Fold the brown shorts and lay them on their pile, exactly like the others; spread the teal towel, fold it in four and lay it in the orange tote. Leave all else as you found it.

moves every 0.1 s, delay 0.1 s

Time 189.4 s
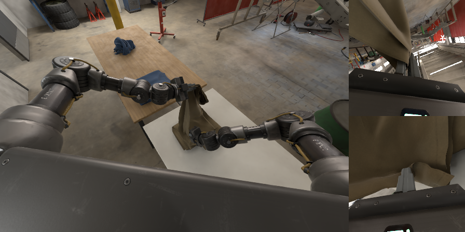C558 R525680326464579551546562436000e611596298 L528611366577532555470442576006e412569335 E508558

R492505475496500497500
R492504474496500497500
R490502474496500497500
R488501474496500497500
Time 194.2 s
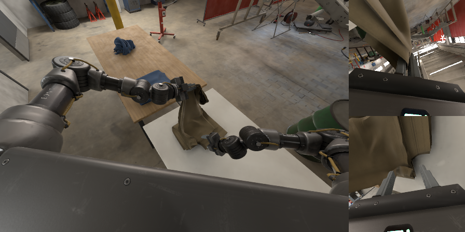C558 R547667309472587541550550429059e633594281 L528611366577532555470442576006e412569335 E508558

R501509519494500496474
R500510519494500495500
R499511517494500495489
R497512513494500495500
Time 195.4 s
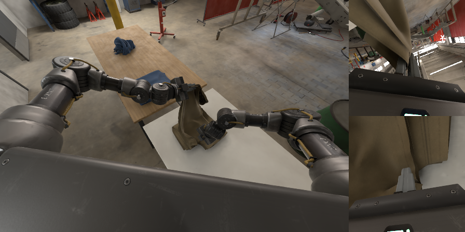C558 R542682322485597521556526421000e611594300 L528611366577532555470442576006e412569335 E508558

R482501487
R483499487
R483499486
R483496486e483502507
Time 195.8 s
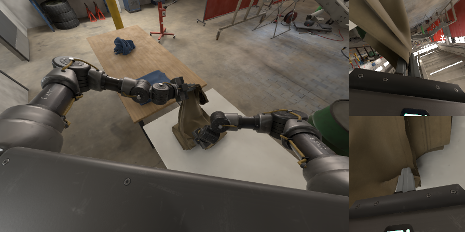C558 R534683316485597521556526421000e605597301 L528611366577532555470442576006e412569335 E508558

R484495486
R484496486
R485499485
R484501485
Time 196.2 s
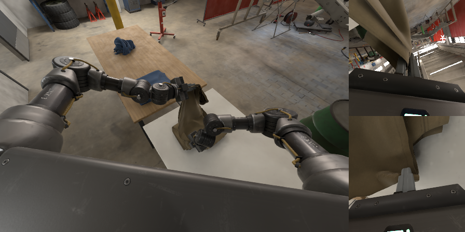C558 R529682311485597521556526421000e598598304 L528611366577532555470442576006e412569335 E508558

R484502486
R482503485
R480504484
R480505485
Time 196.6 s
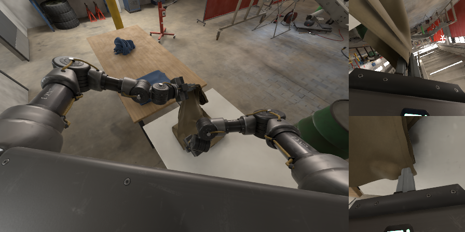C558 R521682305485597521556526421000e591602304 L528611366577532555470442576006e412569335 E508558

R482504487
R488501491501500500500
R496497494502500501500
R502489494503500502500e499490508
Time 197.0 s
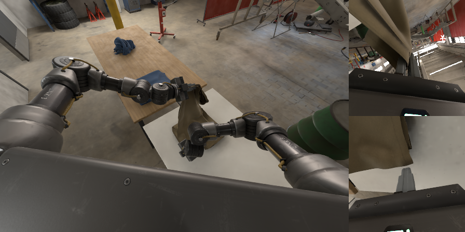C558 R515684299485597522556526421000e583605304 L528611366577532555470442576006e412569335 E508558

R506482492503500502500e497480514
R507477491503500502500e493474518
R507477490503500502510e491474517
R506480491502500502506e490478514
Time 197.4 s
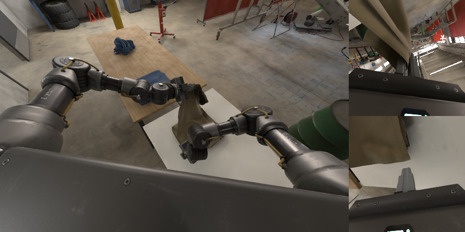C558 R516678297483595526555531423000e581599308 L528611366577532555470442576006e412569335 E508558

R506484493502500501510e490482512
R506488495502500501500e493486510
R508490497502500501506e495484509
R511491499e499481509
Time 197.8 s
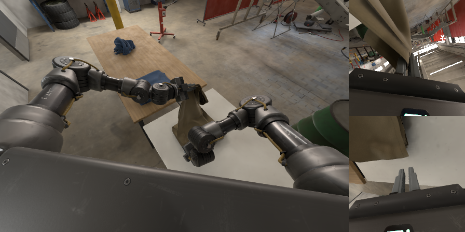C558 R518671294480594528555535424010e578591313 L528611366577532555470442576006e412569335 E508558

R513491500501500500507e503480510
R515492502501500501500e512483505
R516492504501500501506e521489501
R519492507501500501500
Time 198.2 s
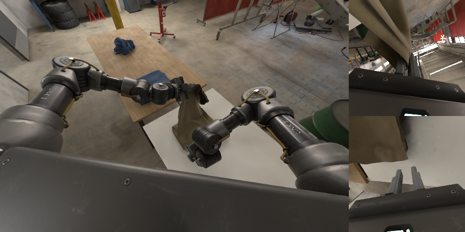C558 R524667294479593530554537424022e579584316 L528611366577532555470442576006e412569335 E508558

R520493508501500501506
R522494509501500501500
R523494510501500501506
R524495512501500501500
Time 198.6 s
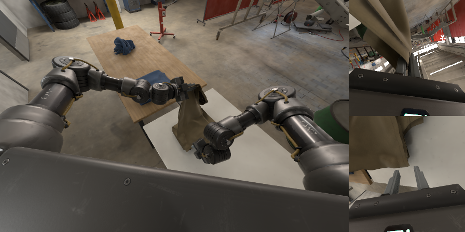C558 R531664297478592532554539425034e594582314 L528611366577532555470442576006e412569335 E508558

R525496513502500501507
R526497515502500501500
R526497515502500501503
R522498514
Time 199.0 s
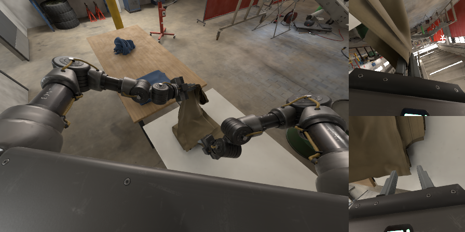C558 R541663302477591534553541426047e615582304 L528611366577532555470442576006e412569335 E508558

R517499510
R508499506
hold
hold
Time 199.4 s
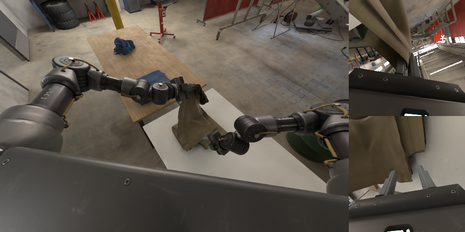C558 R548662307477591534553541426050e626581296 L528611366577532555470442576006e412569335 E508558

R500500500
hold
hold
hold
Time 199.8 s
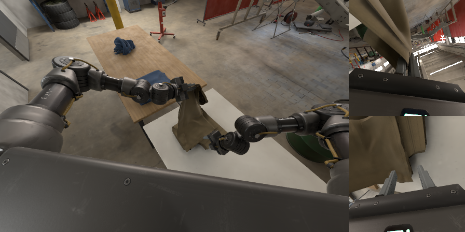C558 R549662307477591534553542426050e626581296 L528611366577532555470442576006e412569335 E508558

hold
hold
hold
hold
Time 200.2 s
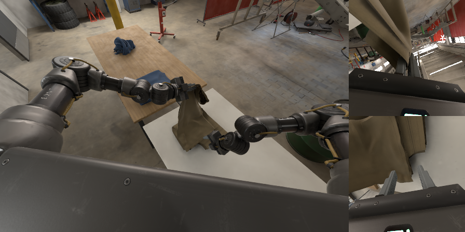C558 R549662307477591534553542426050e626581296 L528611366577532555470442576006e412569335 E508558

hold
hold
hold
R501500502499503501500
R503501505498507502497
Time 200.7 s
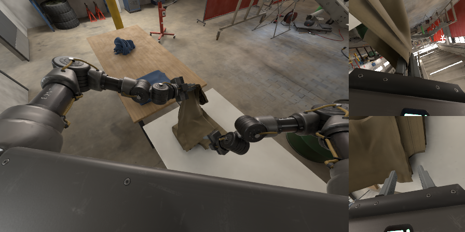C558 R549662307477591534553542426050e626581296 L528611366577532555470442576006e412569335 E508558

R506503509497511503500
R508504511496514504500
R509504512496516504500e503495499
R509504512496516504500
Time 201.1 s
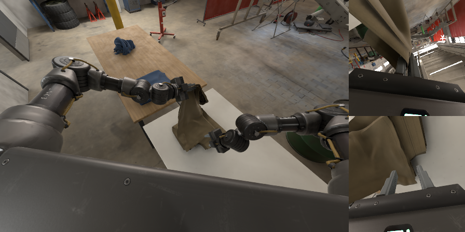C558 R550663310478591534541540418047e628580295 L528611366577532555470442576006e412569335 E508558

R508504512495516504500
R508504512495516504497
R509504512496516504500
R509504512496516503500
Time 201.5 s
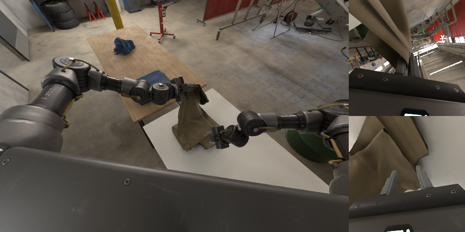C558 R554665315480592533518536409044e628579294 L528612366577532555470442576006e412569335 E508558

R509504512495516503500
R508503512495516504497
R508504512495516504500
R508504512496516504500
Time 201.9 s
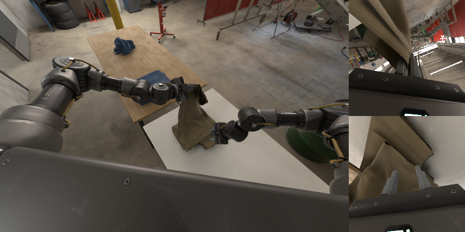C558 R557667320483594531496530405041e629579294 L528612366577532555470442576006e412569335 E508558

R508504512496516504500
R509504512496516504497e500498501
R509504512495516504500
R508504512495516504500
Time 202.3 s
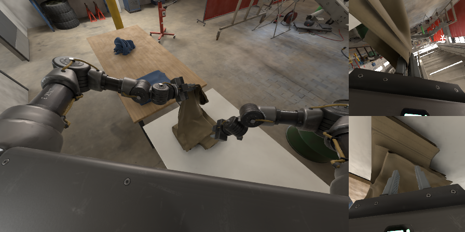C558 R561669325484594529473524407038e629579294 L528611366577532555470442576006e412569335 E508558

R508504512495516504500
R508504511496516503497
R509504511496516503500
R508504512496517504500
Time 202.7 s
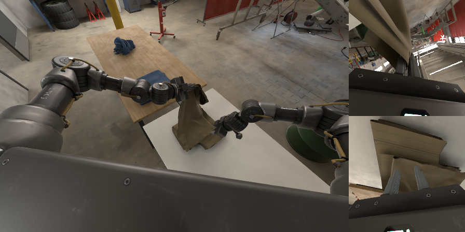C558 R564670330485596526451515414035e629578294 L528611366577532555470442576006e412569335 E508558

R508503513495517504500
R508504512495516504500
R508504512496516504500
R508504511496515504497
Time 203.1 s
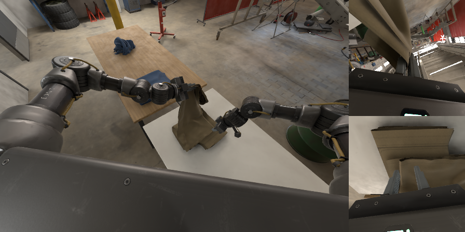C558 R567672335486596523432507427035e628579294 L528611366577532555470442576006e412569335 E508558

R506503509496513503500
R504502507497509502500e498498503
R502501503499505501500
hold
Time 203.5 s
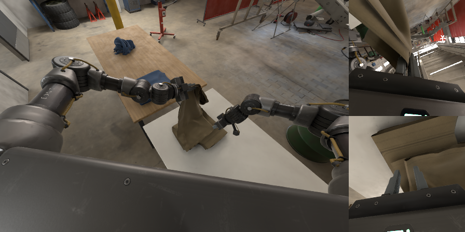C558 R570673339485597520420500440032e628580295 L528611366577532555470442576006e412569335 E508558

hold
R500500500500500500500
R500500500
hold
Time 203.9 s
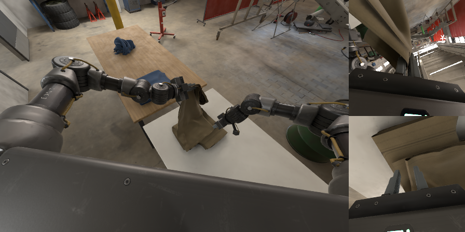C558 R570673339485597520419500442032e628580295 L528611366577532555470442576006e412569335 E508558

hold
R499502500
R498505501499500499500
R498510502498500499500
R497513503497500498500
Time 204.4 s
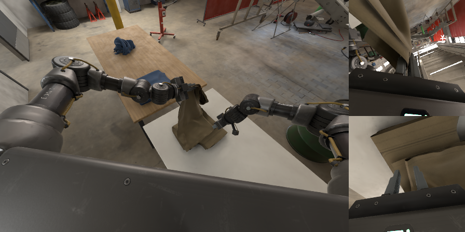C558 R570675340486597519419500442032e627580295 L528611366577532555470442576006e412569335 E508558

R497515503
R497514504498500498500
R498514504498500498500
R497513503497500498500
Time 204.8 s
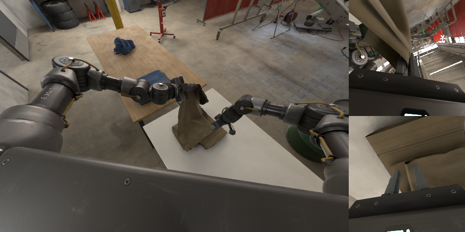C558 R569680341488598516419500442032e623583298 L528611366577532555470442576006e412569335 E508558

R498511502
R498508502499500499500
hold
R499501500
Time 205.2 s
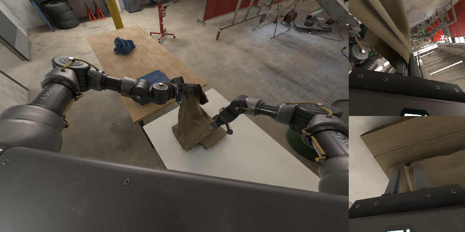C558 R568685342490599513419500442032e618586300 L528611366577532555470442576006e412569335 E508558

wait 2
R500500500500500500490
R500500500500500500490
R500500500500500500490
hold
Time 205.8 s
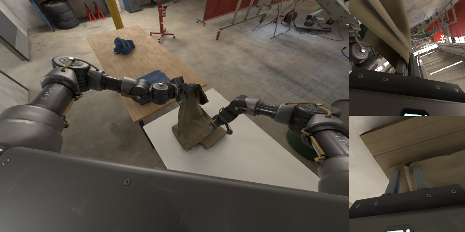C558 R568685342490599514419500442031e618586300 L528611366577532555470442576006e412569335 E508558

hold
hold
R500500500500500500493
hold
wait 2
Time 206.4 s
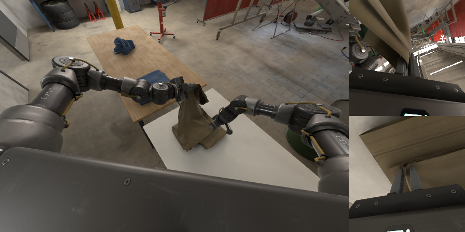C558 R568685342490599513419500442015e618586300 L528611366577532555470442576006e412569335 E508558

hold
hold
R500500500500500500494
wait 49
R500499500500500500495
hold
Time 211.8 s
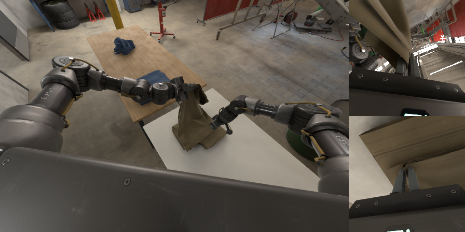C558 R568685342490599513419499442009e618586300 L528611366577532555470442576006e412569335 E508558

hold
hold
R500500499
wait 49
R500497500
R500493500
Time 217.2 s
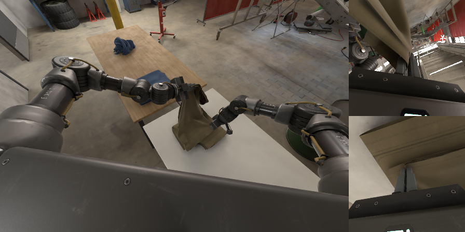C558 R568685342490599513419499442002e618586300 L528611366577532555470442576006e412569335 E508558

R501488501
R503487502
R504488502
R504491503
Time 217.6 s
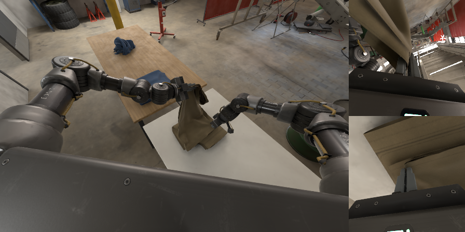C558 R568681343490599513419500442002e619584300 L528611366577532555470442576006e412569335 E508558

R507493504
R510495506
R512496506e503492501
R512498506
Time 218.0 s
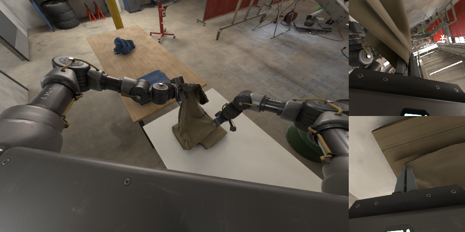C558 R571678344490599513419500442002e621582300 L528611366577532555470442576006e412569335 E508558

R510501506
R508505505
R507509504
R506511503
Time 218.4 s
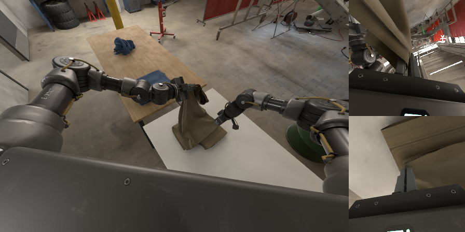C558 R575679347490599513419499442002e621580300 L528611366577532555470442576006e412569335 E508558

R504511502
R502509502
R502506501
R501502500
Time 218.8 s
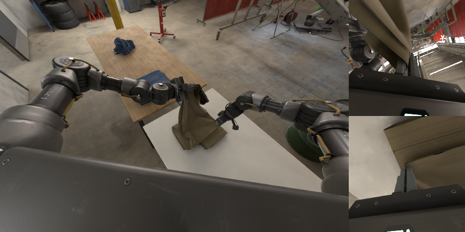C558 R577683348490599513419499442002e620583300 L528611366577532555470442576006e412569335 E508558

hold
hold
R502494501500500500524
R504487501500500500530
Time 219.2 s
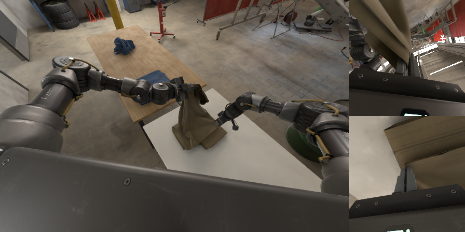C558 R577683348490599513419499442002e620583300 L528611366577532555470442576006e412569335 E508558

R506477499502500501500
R505472495505500503526
R505471494509500506500
R504472496512500509506
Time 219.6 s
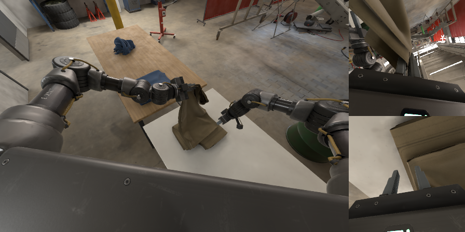C558 R580674347487598518419500442038e626579297 L528611366577532555470442576006e412569335 E508558

R504474497514500511500
R503474498515500511505
R502475497515500511500e530495462
R502475497515500511506e525496464
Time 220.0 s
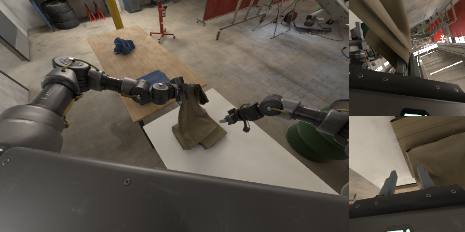C558 R581664346474590536419500442049e639577284 L528611366577532555470442576006e412569335 E508558

R503477497515500511500
R503478497515500511506
R503480497516500511500
R502481498516500511506
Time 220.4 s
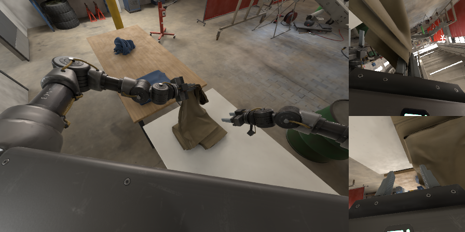C558 R582654345462576553419499442061e648576269 L528611366577532555470442576006e412569335 E508558

R502484498515500511500
R502486498515500510500
R502490497513500508500
R501494498509500506500
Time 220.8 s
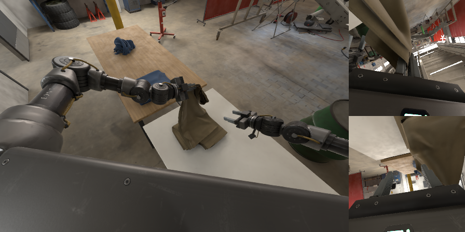C558 R583648344452557567419500442067e653578257 L528611366577532555470442576006e412569335 E508558

R501497499505500504500
R500499500502500502503
hold
hold
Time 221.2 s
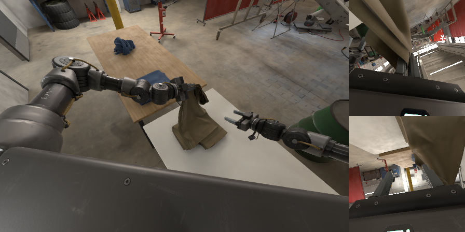C558 R583647344450551570419500442070e653579254 L528611366577532555470442576006e412569335 E508558

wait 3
R499499499
R494494500501500500500
R488487500501500501506
R479479500502500502500
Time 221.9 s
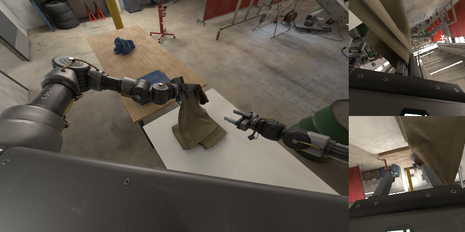C558 R582646344450550570419500442070e653579254 L528611366577532555470442576006e412569335 E508558

R473473500503500502504
R470470500504500502500
R469470500504500502504e497498511
R470470500503500503500
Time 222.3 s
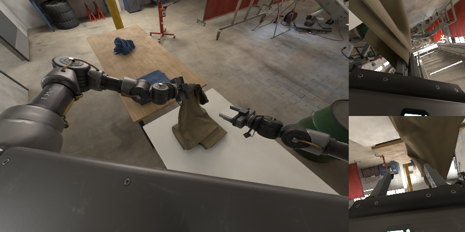C558 R571635344448546572419500442084e653579255 L528611366577532555470442576006e412569335 E508558

R470470500503500503504
R470470500503499502500
R471471500503499502500
R476476500503500502500
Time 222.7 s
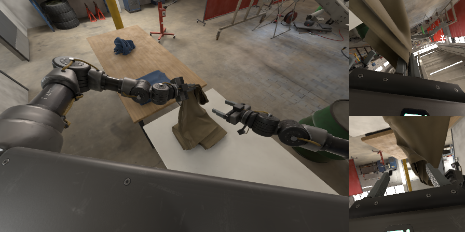C558 R559623344447541574419500441088e651579261 L528611366577532555470442576006e412569335 E508558

R482483500
R490491500501500501500
R497496500501500501503
hold
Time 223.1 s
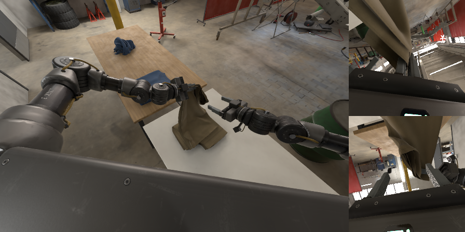C558 R553617344446538575419500442088e649580265 L528611366577532555470442576006e412569335 E508558

R501500499500500500500
hold
hold
hold
R496502502
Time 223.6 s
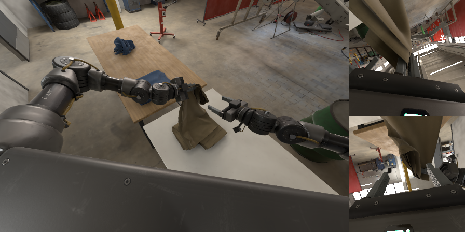C558 R553617344446538575419500442091e649580265 L528611366577532555470442576006e412569335 E508558

R493505505499500499494
R488510509498500498500
R485512511497500498490
R483513513497500498500
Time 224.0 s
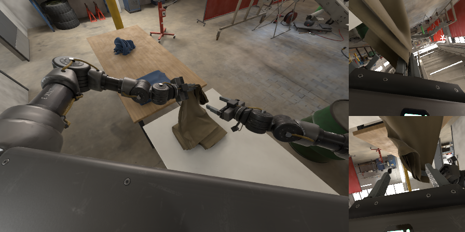C558 R551619346446540575419500442085e647582268 L528611366577532555470442576006e412569335 E508558

R485512514497500498500
R486512515498500498500e486503522
R487512515499500499496
R487511517
